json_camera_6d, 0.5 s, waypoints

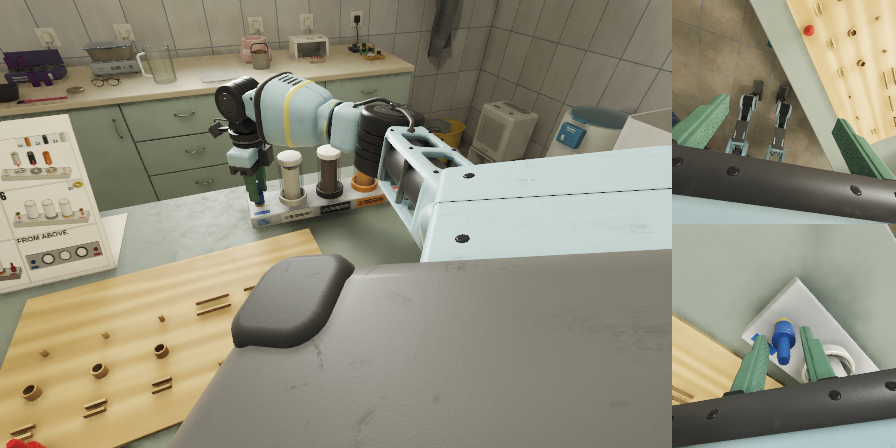R -179 -75 759, 1 77 64, 24 -62 75, 34. L -299 102 163, 0 77 64, 34 -60 72, 110. Base. Head -70 40. Camera 500, 0 -77 -64
{"right": {"position": [-0.179, -0.075, 0.759], "rotation": [-0.972, -0.144, 0.187, 0.236, -0.621, 0.748], "gripper": 0.034}, "left": {"position": [-0.299, 0.102, 0.163], "rotation": [-0.939, -0.219, 0.263, 0.343, -0.601, 0.722], "gripper": 0.110}, "base": [0.000, 0.000, 0.000], "head": [-1.221, 0.695]}

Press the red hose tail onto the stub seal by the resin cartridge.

{"right": {"position": [-0.203, -0.085, 0.673], "rotation": [-0.970, -0.141, 0.196, 0.241, -0.624, 0.743], "gripper": 0.040}, "left": {"position": [-0.298, 0.102, 0.161], "rotation": [-0.940, -0.220, 0.262, 0.342, -0.602, 0.721], "gripper": 0.110}, "base": [0.000, 0.000, 0.000], "head": [-1.207, 0.696]}
